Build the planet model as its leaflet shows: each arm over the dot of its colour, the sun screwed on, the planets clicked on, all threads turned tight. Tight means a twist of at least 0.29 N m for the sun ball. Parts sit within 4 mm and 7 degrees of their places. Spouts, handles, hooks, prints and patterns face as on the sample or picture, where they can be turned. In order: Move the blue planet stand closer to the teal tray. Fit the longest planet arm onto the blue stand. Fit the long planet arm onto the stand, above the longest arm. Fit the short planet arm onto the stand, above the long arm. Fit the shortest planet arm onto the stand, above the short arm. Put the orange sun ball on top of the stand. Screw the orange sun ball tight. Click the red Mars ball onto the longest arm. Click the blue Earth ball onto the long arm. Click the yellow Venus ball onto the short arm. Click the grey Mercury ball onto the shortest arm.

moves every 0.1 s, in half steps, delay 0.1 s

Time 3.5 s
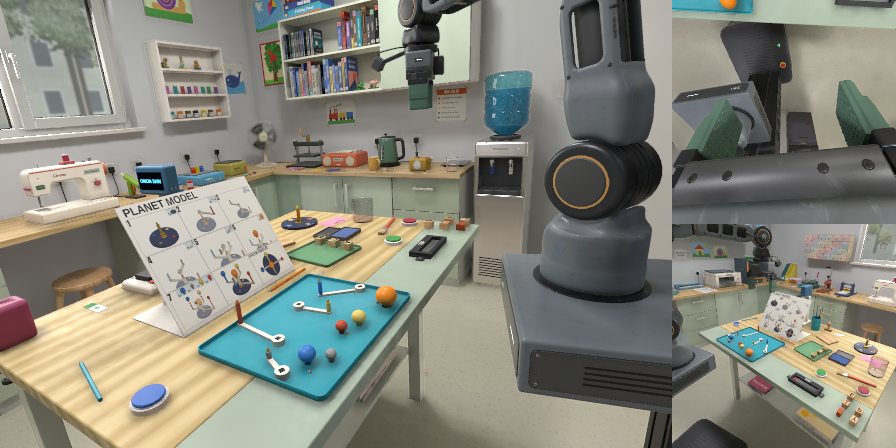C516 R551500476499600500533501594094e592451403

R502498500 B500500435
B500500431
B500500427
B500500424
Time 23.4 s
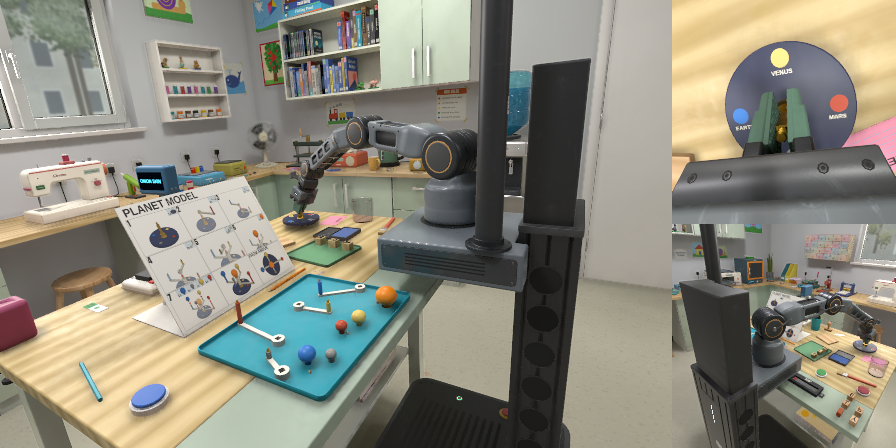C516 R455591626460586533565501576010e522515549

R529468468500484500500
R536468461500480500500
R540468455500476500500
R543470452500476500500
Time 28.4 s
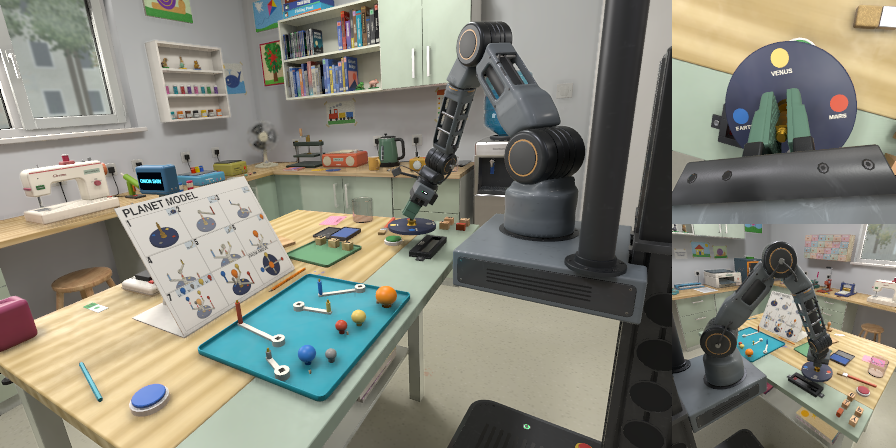C516 R548582543448585506510499600010e592467501

R502490498 B497500581
B497500580
B497500576
B498500571
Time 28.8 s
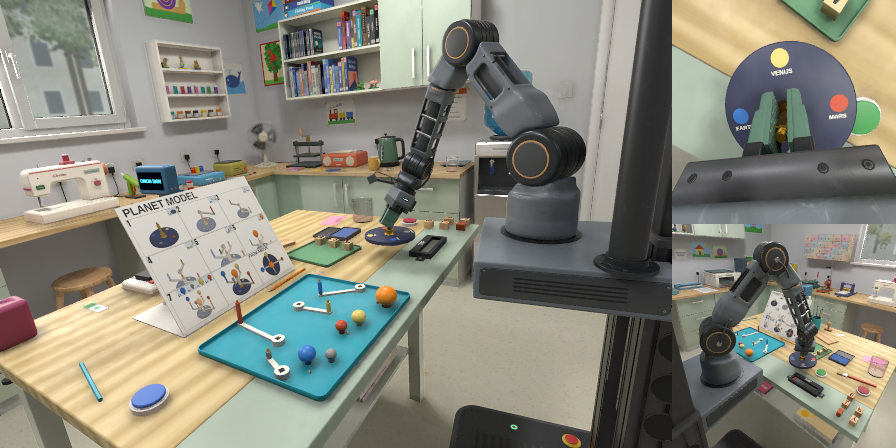C516 R529582523448585493486499599010e581467492

B498500562
B498500553
R504492500 B498500543
B499500531
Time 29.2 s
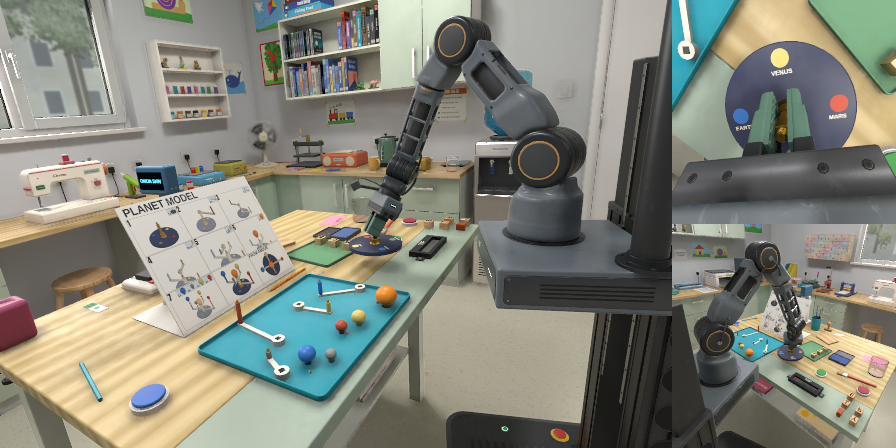C516 R517582504450585484468499595010e573467482

R504492502 B499500518
R504492502500502500500
hold
R504492500
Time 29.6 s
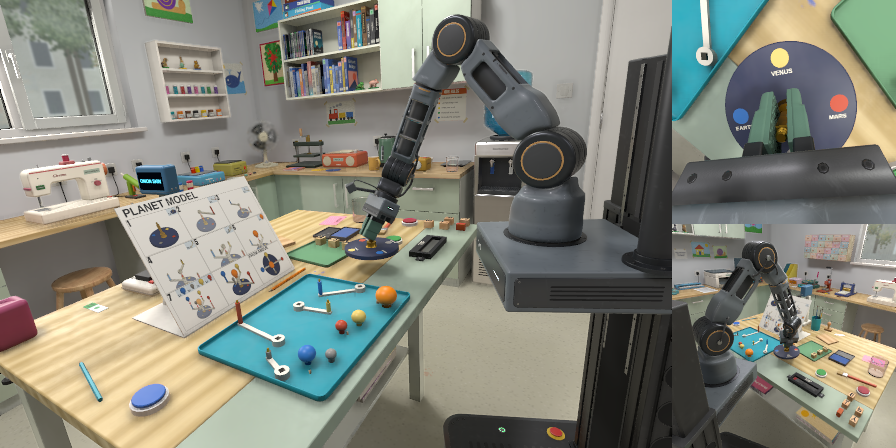C516 R516582501451585483466499594010e572467481

hold
hold
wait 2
R502496500
R502504500
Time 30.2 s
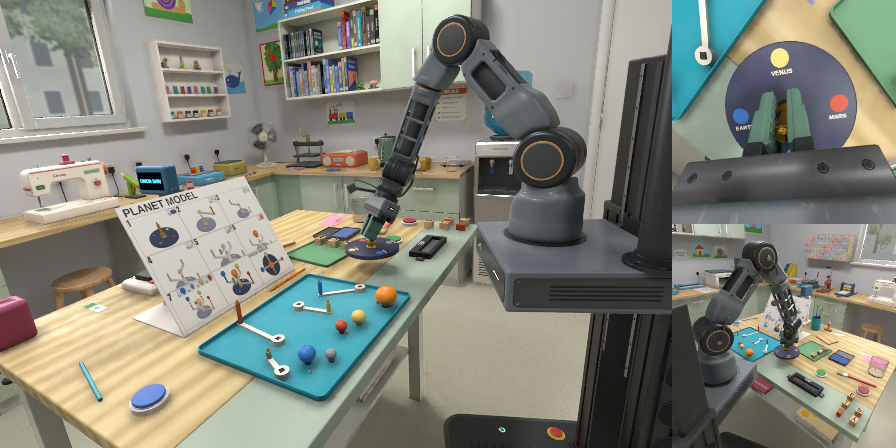C516 R516582501451585483466499594010e572467481

R502512498
R502518498
R502522498
R502522500
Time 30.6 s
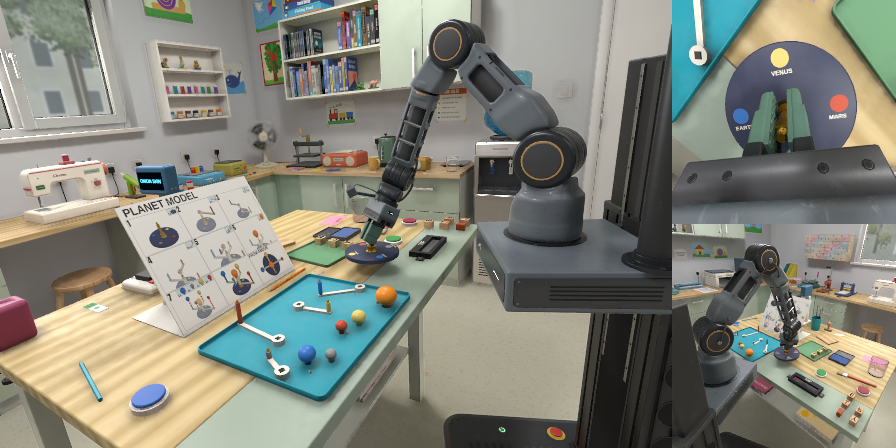C516 R515587501450585483466499594010e569470483

R502518500
R502514498
R504508498
R504502498
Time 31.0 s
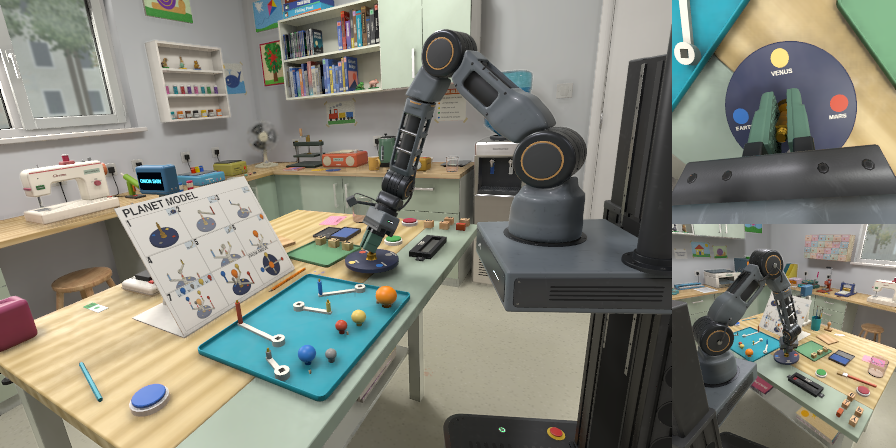C516 R515592501450585483466499594010e567473485

hold
hold
hold
hold
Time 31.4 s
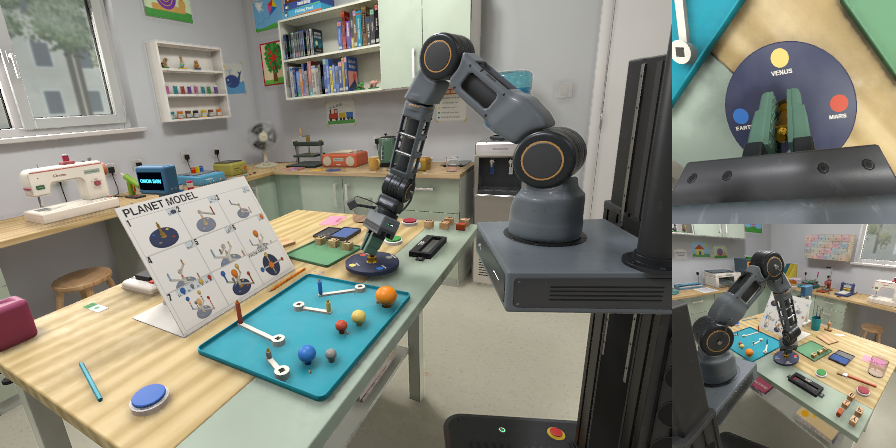C516 R515593501451585483466499594010e566474486

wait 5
R504496500
R504500500
R504500500
R502498500
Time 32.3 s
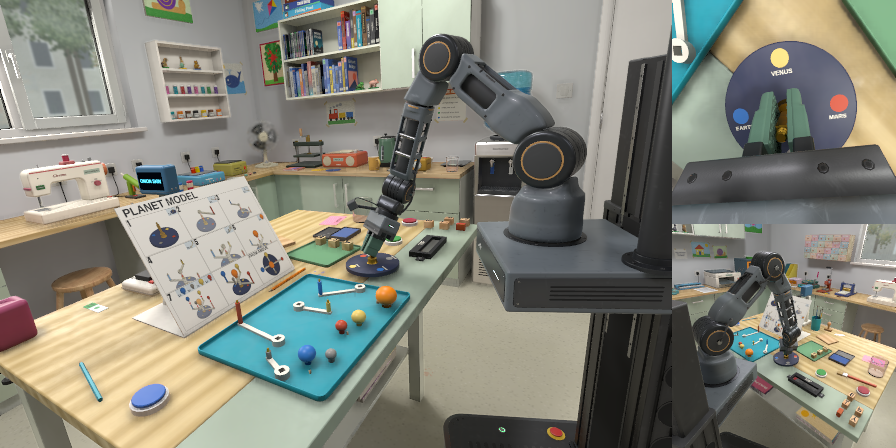C516 R515594501451585483466499594010e566474486

R502498498
R502500498
R504500500
R504498500
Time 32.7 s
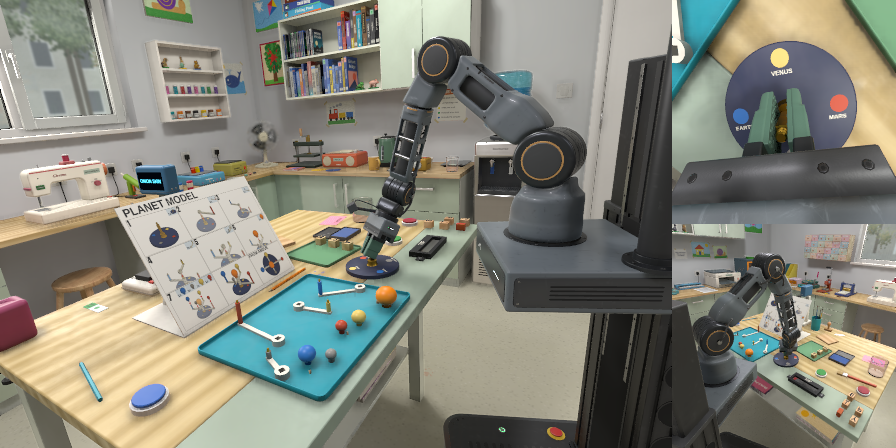C516 R515596501451585483466499594010e565475487

R504498500
R504500500
R506504503504502498500
R502492500500500500500
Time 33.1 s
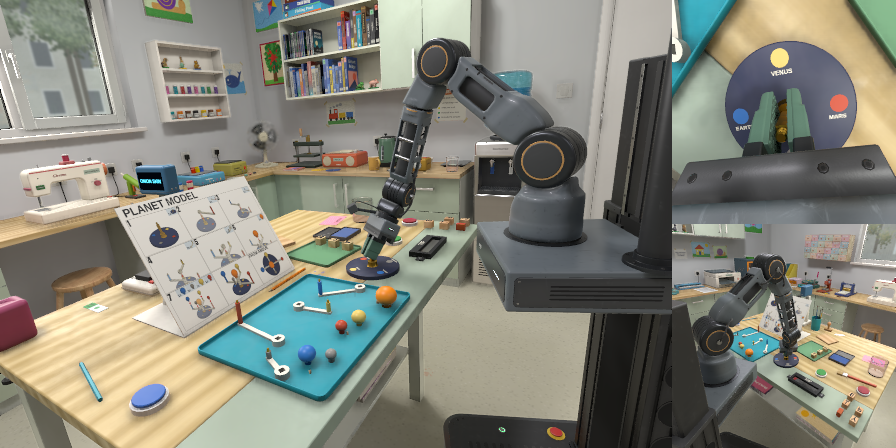C516 R515596501451585483466500594010e565476487

R504492502502500498500
hold
R504492500502500500500
R502492500
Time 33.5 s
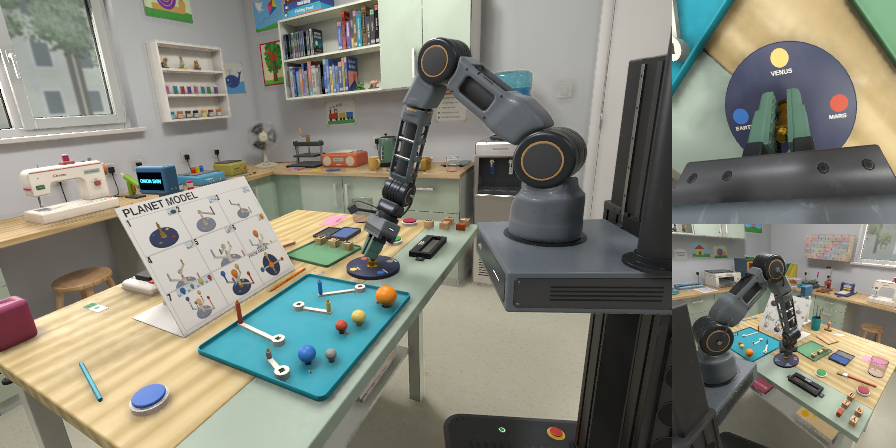C516 R516596501451585483466499594010e565476487

hold
R504492502
R504496502502500498500
R502506502502500498520
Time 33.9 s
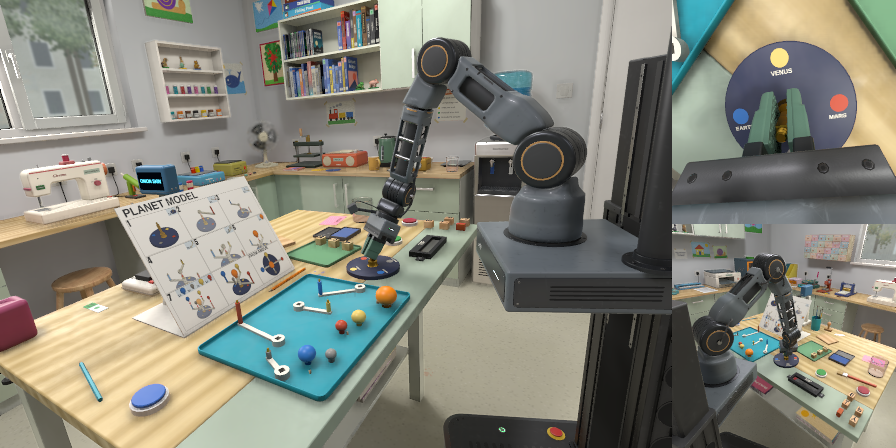C516 R516596501451585483466500594010e565476487

hold
hold
hold
hold
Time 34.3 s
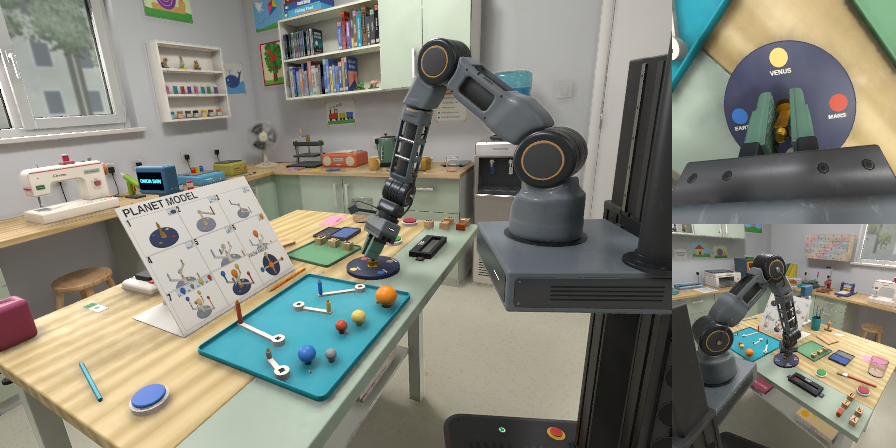C516 R516597502451586483466499594023e564476488

hold
R502496498
R504472500
R508442503502500500512
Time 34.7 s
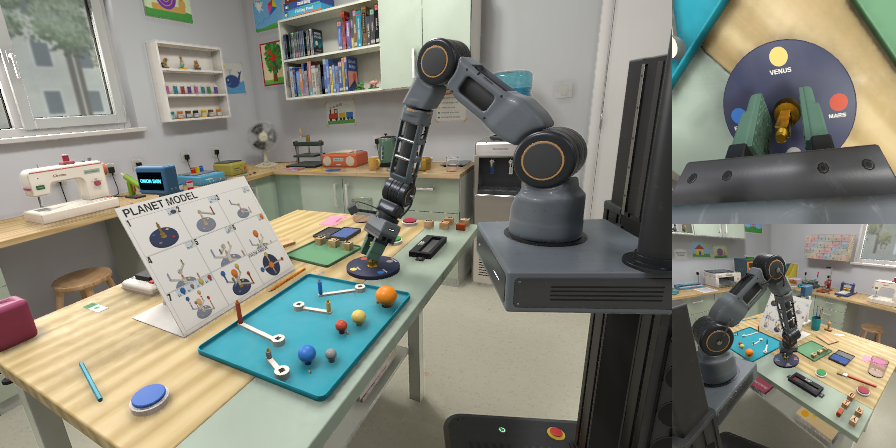C516 R516596501452586484466499594030e565476487

R512412503
R506398505500502500500
R465412515498504498500
R420438521501508494500
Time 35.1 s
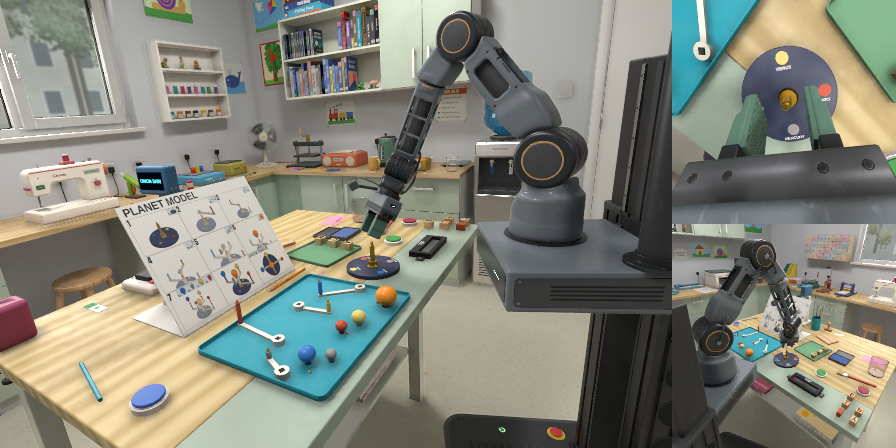C516 R515576503451586485468498595042e575464478

R392464498503518490500
R393478464503528486500
R409490436503532486500
R426502425501532484500
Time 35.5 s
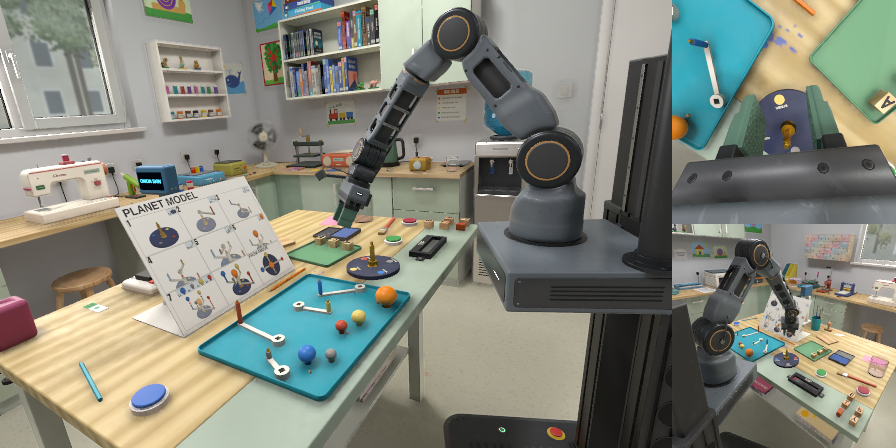C516 R494571497458591494483499599042e567466471

R439512416501534484500
R446518409501534484500
R451524399499536484500
R453526393497536484500
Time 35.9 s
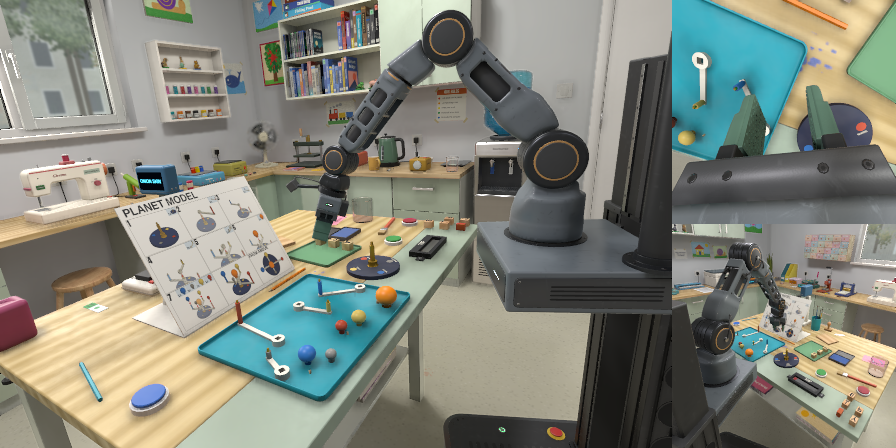C516 R483574478469595503507499600042e558470461

R456530390497538484500
R460534386496536482500
R464536384493536483500
R468538385493536485500
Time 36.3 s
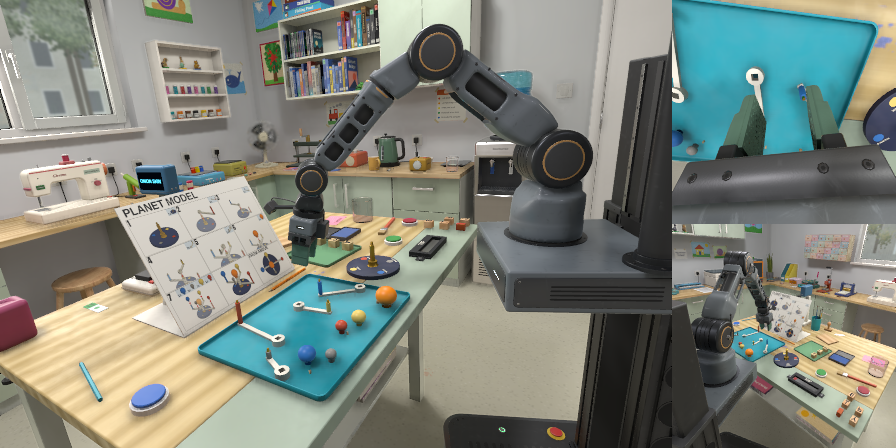C516 R474581454484598507532498595042e548479449

R470542385493536485500
R472544385491534485500
R474546389491532487500
R479546400491528489500
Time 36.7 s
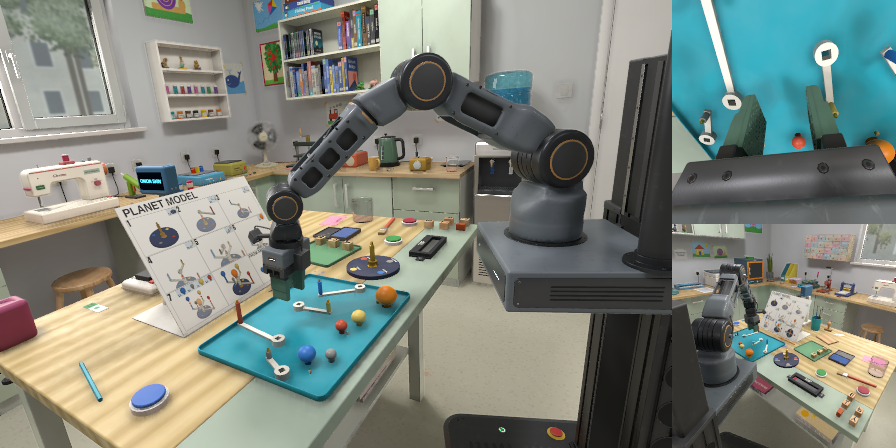C516 R469589433495600505552498586042e541489441

R483546418493522491500
R489538443495516493500
R495528469496510498500
R497516488496504500500
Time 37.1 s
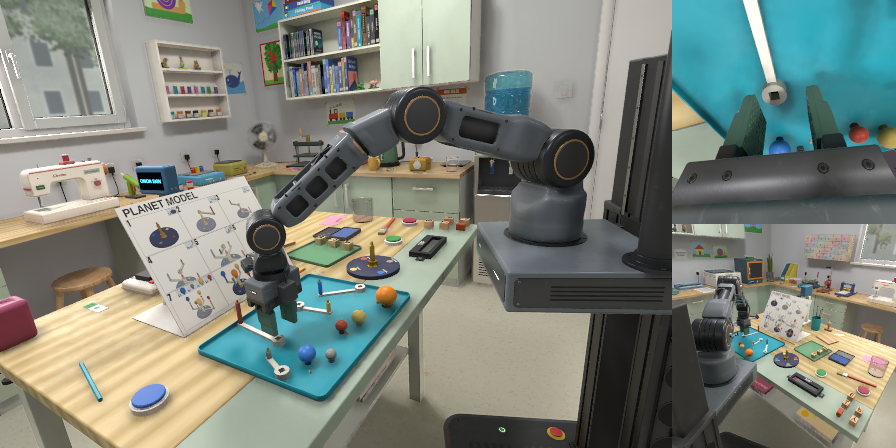C516 R466598417502600502564498577042e535504432

R498506498
hold
hold
R500500500
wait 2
R498500502
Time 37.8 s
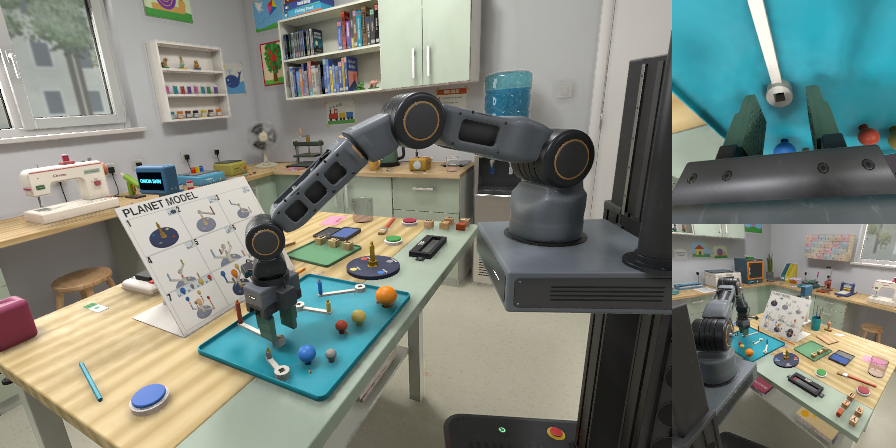C516 R466599417501600500564499577042e535505432

hold
hold
hold
R498518498
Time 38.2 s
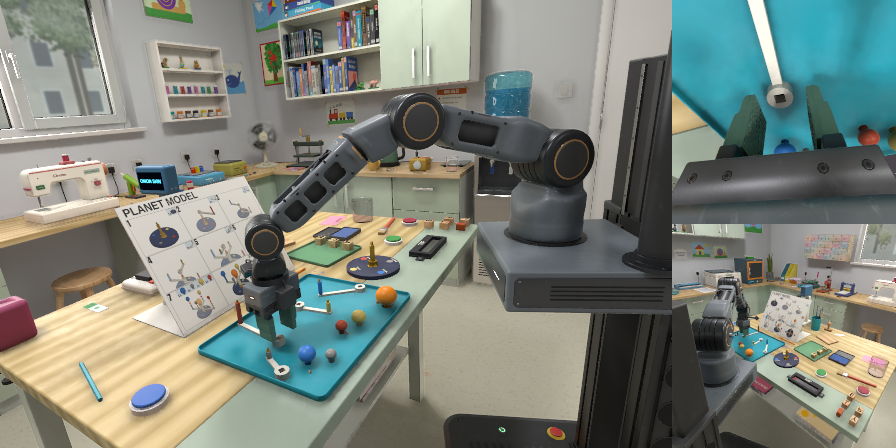C516 R465599417501600500564499577042e535505432

R496534498498500502460
R498528498498500502460
R500508500500500502460
hold
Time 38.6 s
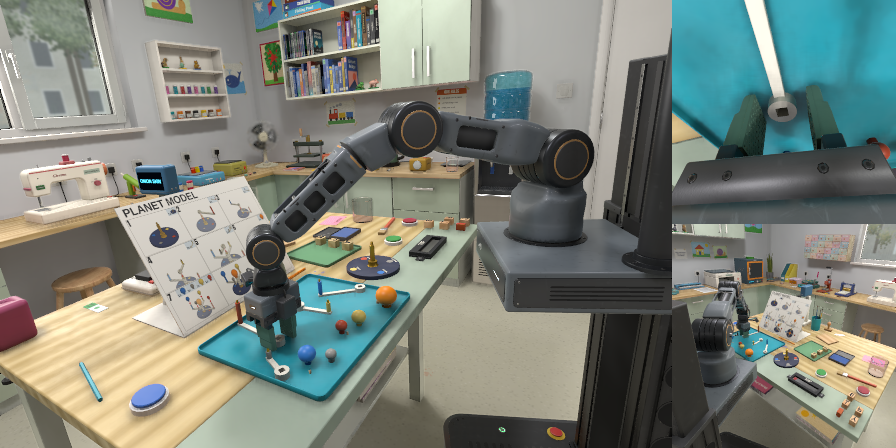C516 R465604417500600500564500577042e534508432

hold
R498500500500500500465
R500500500
hold
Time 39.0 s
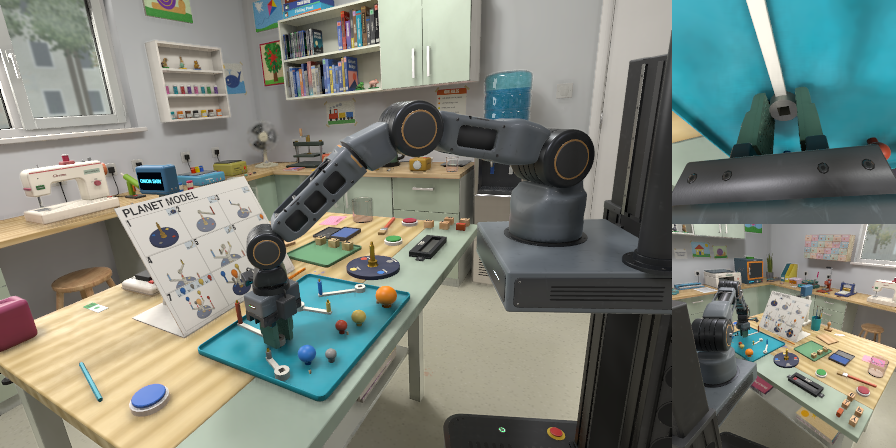C516 R465604416500600500564500577024e534508432

hold
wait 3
R505476511
R516454524500504498500
R533440553500510500500
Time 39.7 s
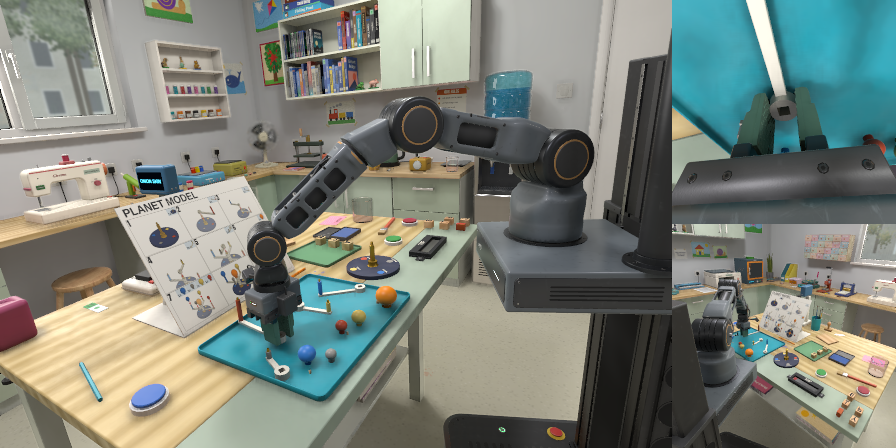C516 R465601418500600500564500577024e535507432

R553444581500516500500
R565448602500518500500
R570456609500520498500
R570462611500520498500
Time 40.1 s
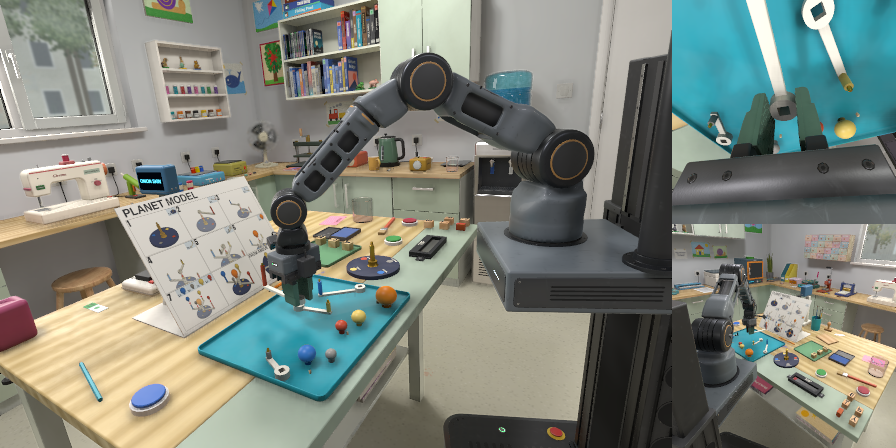C516 R477590435500600500572501569024e541489440

R572466613502520498500
R572470613502520500500
R572472613500520500500
R572474613500520498500
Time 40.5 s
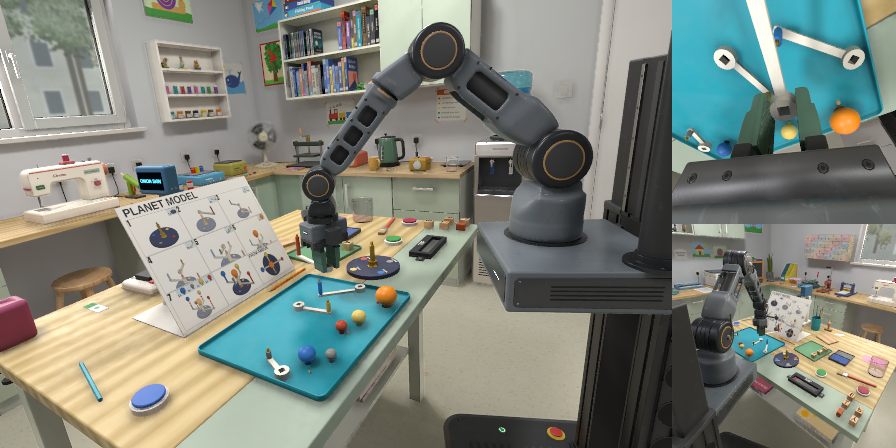C516 R493582461500600500583501556024e553473454

R574478615502522498500
R574482615502522500500
R574486615502520500500
R568494609500520498500
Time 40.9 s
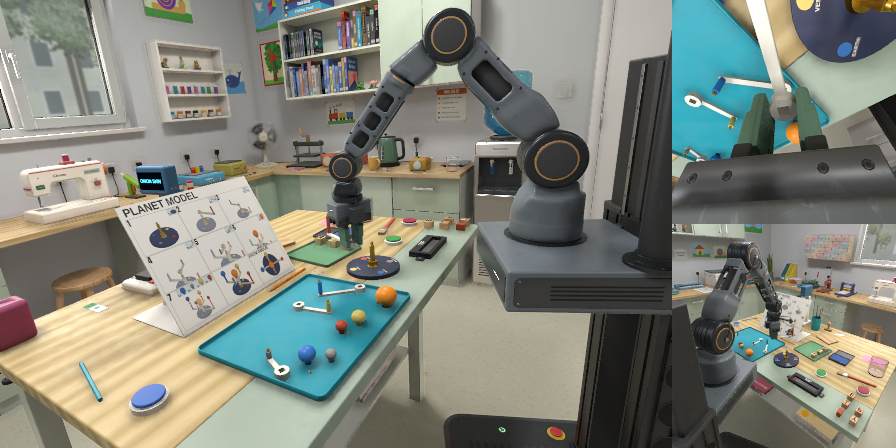C516 R507578482500600500590500545024e561468462

R561502598500518498500
R545512574502514500500
R530516549502508500500
R514516523
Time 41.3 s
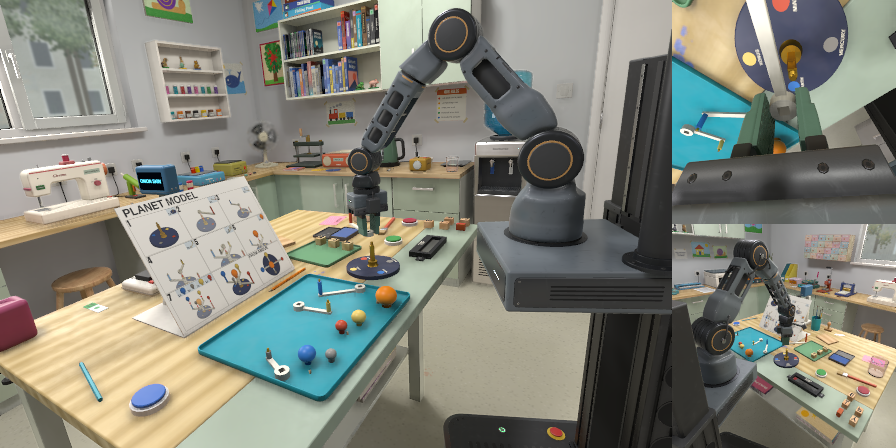C516 R519580501500600500594500534024e567466472

R503510510
hold
hold
hold
R500508500500502500500
